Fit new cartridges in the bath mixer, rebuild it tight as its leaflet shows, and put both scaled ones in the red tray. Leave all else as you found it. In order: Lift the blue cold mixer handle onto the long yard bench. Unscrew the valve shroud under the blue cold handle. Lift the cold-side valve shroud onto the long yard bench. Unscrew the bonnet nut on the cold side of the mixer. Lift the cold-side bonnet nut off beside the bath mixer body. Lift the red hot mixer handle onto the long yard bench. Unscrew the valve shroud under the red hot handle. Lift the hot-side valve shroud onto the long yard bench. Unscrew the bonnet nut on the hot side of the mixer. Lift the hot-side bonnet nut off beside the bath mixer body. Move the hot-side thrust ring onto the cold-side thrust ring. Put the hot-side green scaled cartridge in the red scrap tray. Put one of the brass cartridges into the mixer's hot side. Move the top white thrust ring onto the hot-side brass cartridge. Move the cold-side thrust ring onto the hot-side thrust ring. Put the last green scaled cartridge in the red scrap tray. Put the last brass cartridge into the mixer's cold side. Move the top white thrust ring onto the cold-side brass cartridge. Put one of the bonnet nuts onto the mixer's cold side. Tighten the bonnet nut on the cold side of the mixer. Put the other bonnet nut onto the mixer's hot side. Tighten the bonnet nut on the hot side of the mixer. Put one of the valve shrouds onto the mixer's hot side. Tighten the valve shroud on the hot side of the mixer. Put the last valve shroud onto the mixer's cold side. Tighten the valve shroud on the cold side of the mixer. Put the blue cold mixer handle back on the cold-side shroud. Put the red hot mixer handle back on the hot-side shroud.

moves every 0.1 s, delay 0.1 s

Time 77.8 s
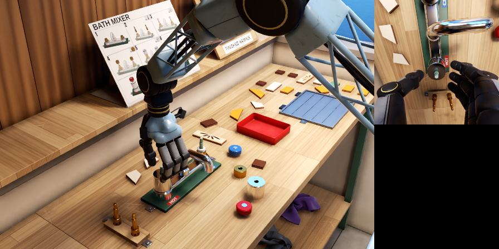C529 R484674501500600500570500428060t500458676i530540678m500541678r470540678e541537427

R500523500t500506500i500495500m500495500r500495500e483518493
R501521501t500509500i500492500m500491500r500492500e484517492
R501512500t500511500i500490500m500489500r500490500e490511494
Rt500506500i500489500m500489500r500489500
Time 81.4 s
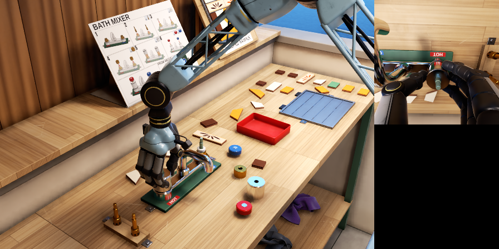C529 R485683501500600500444500417045t500468675i530521675m500537678r470522676e572541480

R499498499501450500500e513512521
R499498498500450500500
R500498498500450500500
R500498498501451500500
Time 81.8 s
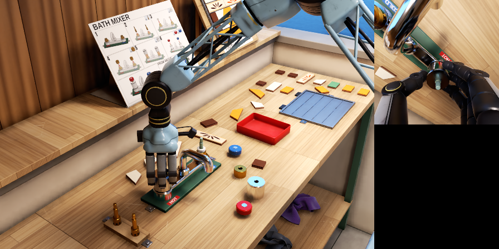C529 R484683501500600499522499402045t500468675i530521675m500537678r470522676e579547491

R501498498501452500500t500516495m500484497r500498499
R501498498500452500500t500506499m500494499r500499500
R502499498500451500500t500501500m500501500r500501500
R502499499501459501500t500500499i500501500
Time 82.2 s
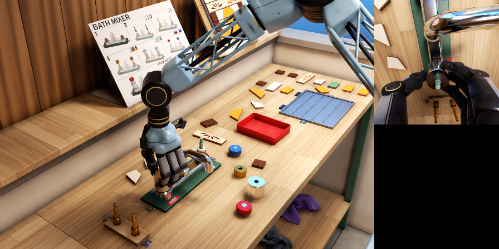C529 R484683501500600500573499432046t500467676i530521675m500536679r470522676e581551496

R502499499501477501500t500501499i500502500m500502500r500502500
R501499500500492500500t500501499m500502500r500502500
Rt500500499i500503500m500503500r500503500
Rt500496500i500509501m500506500r500509501
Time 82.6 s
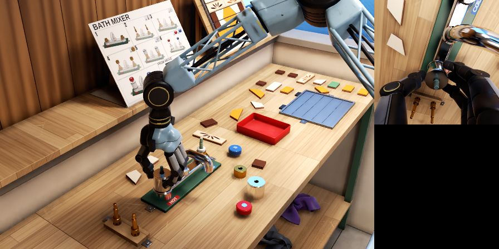C529 R484683501500600500593500464051t500463676i530522675m500538679r470524676e584554499

Rt500493500i500515502m500507500r500514502
R501499500500509500500t500492500i500514502m500505500r500513502
R500500500500527500500t500496500i500510501m500501499e496493493
R500500500500541500500t500499500m500499499r500504500
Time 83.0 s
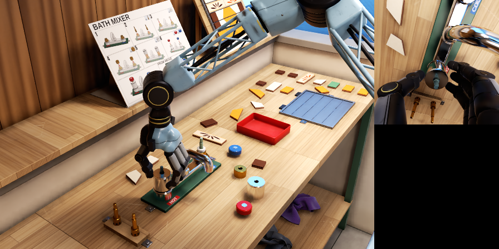C529 R484683501500600500592500460063t500458676i530535677m500544679r470536678e584554499

R500500500500547500500m500498500r500502500
R500499499500547500500m500497500
R500499500500547500500
R500499500500548500500i500501501
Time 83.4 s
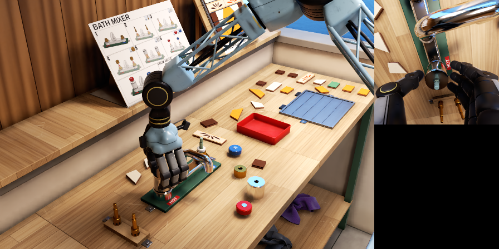C529 R484683501500600500551500414063t500457676i530540677m500543678r470540678e580548492

R500500500500549500500
R500500500500549500500e489490483
R500499500500549500500
R500500500500549500500
